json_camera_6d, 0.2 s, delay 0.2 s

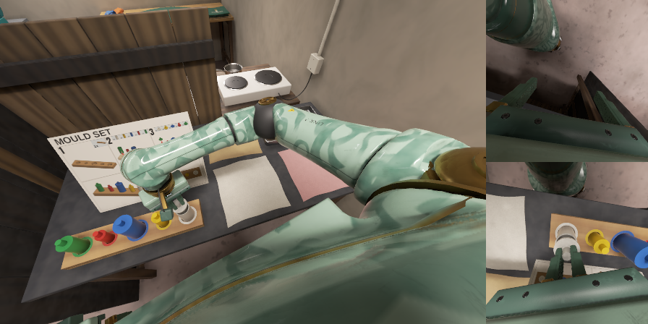R -205 130 509, 0 58 82, -77 52 -37, 14. L -346 417 396, 0 57 82, -89 38 -26, 110. Base. Head -28 55. Camera 628, 0 -57 -82
{"right": {"position": [-0.205, 0.130, 0.509], "rotation": [0.633, 0.633, -0.445, -0.774, 0.515, -0.368], "gripper": 0.014}, "left": {"position": [-0.346, 0.417, 0.396], "rotation": [0.457, 0.731, -0.507, -0.889, 0.378, -0.257], "gripper": 0.110}, "base": [0.000, 0.000, 0.000], "head": [-0.483, 0.964]}

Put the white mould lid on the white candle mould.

{"right": {"position": [-0.204, 0.131, 0.508], "rotation": [0.633, 0.633, -0.445, -0.774, 0.515, -0.368], "gripper": 0.000}, "left": {"position": [-0.345, 0.417, 0.396], "rotation": [0.457, 0.731, -0.507, -0.889, 0.378, -0.257], "gripper": 0.110}, "base": [0.000, 0.000, -0.001], "head": [-0.483, 0.964]}
